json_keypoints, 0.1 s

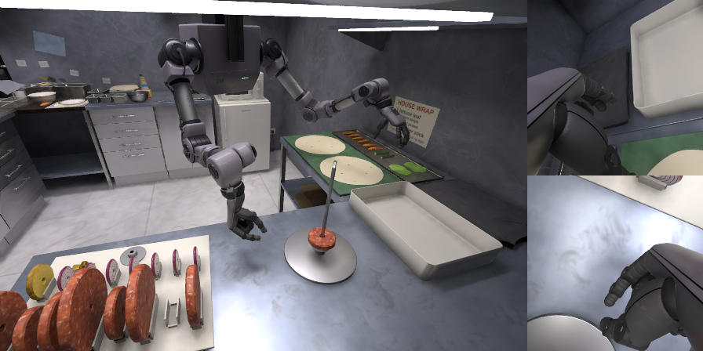R 601 -264 95, 58 57 -59, -35 -48 -81, 4, tips 15 34 124, 22 61 125, 5 43 74, -11 40 66, -27 37 60. L 592 424 207, 0 0 -100, -100 0 0, 96, tips 15 12 123, 26 -105 124, 5 -106 125, -16 -106 122, -40 -102 103. Base. Camera 1020 -592 590, -67 55 -50, 63 78 1
{"right": {"points": [531.5, -332.5, 165.6, 604.7, -258.4, 104.8, 596.5, -269.7, 85.7], "thumb": [15.1, 33.8, 123.7], "index": [21.7, 61.3, 125.0], "middle": [5.0, 43.4, 74.4], "ring": [-11.3, 39.9, 66.1], "little": [-27.0, 37.4, 59.5]}, "left": {"points": [592.0, 424.6, 327.0, 534.1, 424.4, 206.9, 650.1, 424.4, 207.0], "thumb": [15.0, 12.0, 123.1], "index": [25.9, -105.4, 124.4], "middle": [5.0, -106.2, 125.3], "ring": [-16.1, -106.4, 121.7], "little": [-39.7, -102.0, 103.2]}, "base": [0.0, 0.0, 0.000]}

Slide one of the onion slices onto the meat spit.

{"right": {"points": [515.8, -337.5, 178.2, 590.6, -276.7, 105.4, 579.0, -292.3, 85.8], "thumb": [14.5, 30.5, 124.8], "index": [21.5, 63.0, 126.1], "middle": [5.0, 43.5, 75.0], "ring": [-11.3, 40.0, 66.8], "little": [-27.1, 36.7, 59.2]}, "left": {"points": [592.0, 424.6, 327.0, 534.1, 424.5, 207.0, 650.1, 424.5, 207.1]}}
